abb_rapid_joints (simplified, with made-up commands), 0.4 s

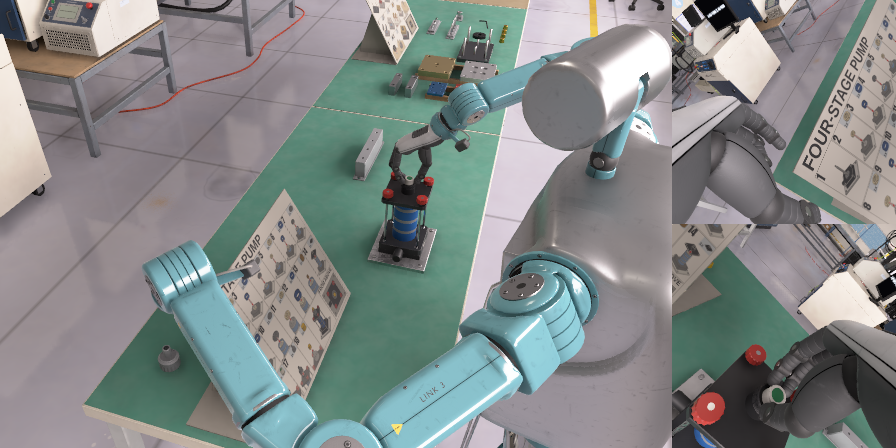R joints 115 71 -120 123 62 -47 45, 468 -275 1008, 2 0 -100, 94 33 2, 17, tips 16 28 124, 24 61 125, 6 60 124. L joints 65 70 -38 96 89 -76 2, 506 386 1108, -5 -13 -99, -94 34 0, 44, tips 15 -6 124, 15 -87 125, 6 -44 74. Torso joints 337. Base. Camera -6 805 1783, 42 -67 -62, -85 -53 0
T_ROB_R: MoveAbsJ [115.3,70.7,-119.8,123.4,62.0,-46.7,45.2], v10, fine, tool0;
T_ROB_R: g_MoveTo 17.1;
T_ROB_R: Set_thumb [15.8,28.5,124.1];
T_ROB_R: Set_index [24.1,61.3,125.1];
T_ROB_R: Set_middle [6.2,60.0,124.1];
T_ROB_L: MoveAbsJ [64.8,70.4,-38.2,95.8,88.8,-75.9,2.3], v10, fine, tool0;
T_ROB_L: g_MoveTo 44.4;
T_ROB_L: Set_thumb [14.8,-6.1,124.4];
T_ROB_L: Set_index [14.7,-87.3,125.5];
T_ROB_L: Set_middle [6.4,-43.6,74.1];
Set_torso [337.1];
Set_base [0.0,0.0,0.0];

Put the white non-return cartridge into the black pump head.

T_ROB_R: MoveAbsJ [116.2,70.9,-119.1,123.7,63.5,-47.8,44.5], v20, fine, tool0;
T_ROB_R: g_MoveTo 53.9;
T_ROB_R: Set_thumb [14.8,12.7,124.3];
T_ROB_R: Set_index [24.2,79.4,125.2];
T_ROB_R: Set_middle [6.5,84.4,124.9];
T_ROB_L: MoveAbsJ [64.8,70.5,-38.2,95.8,88.8,-75.9,2.3], v10, fine, tool0;
T_ROB_L: g_MoveTo 44.0;
T_ROB_L: Set_thumb [14.8,-6.2,124.4];
T_ROB_L: Set_index [14.7,-87.5,125.5];
T_ROB_L: Set_middle [6.4,-43.4,73.7];
Set_base [0.0,-0.2,0.0];
